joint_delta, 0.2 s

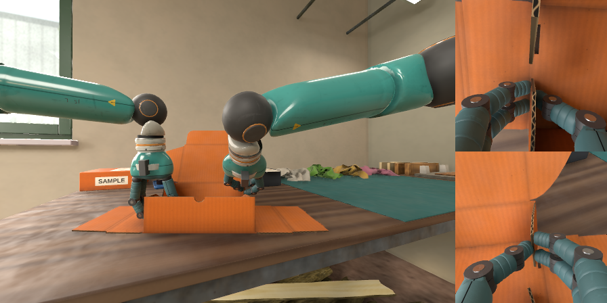R joints 114 45 -87 116 -144 90 16, 585 -40 68, 79 -5 -61, -7 -100 0, 0, tips 0 -5 146, 12 9 146, -12 10 147. L joints 103 64 -71 105 -95 84 -26, 532 167 18, 10 -1 -100, 0 -100 1, 0, tips 0 8 143, 12 -6 145, -12 -6 144. Torso joints 367. Base. Head 0 0. Camera 181 0 162, 100 0 0, 0 -100 0

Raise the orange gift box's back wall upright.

R488470437525395550572500t500513493i500490496m500490496 L489495491493493492497500t500489496i500510496m500508498 T499 B500500500
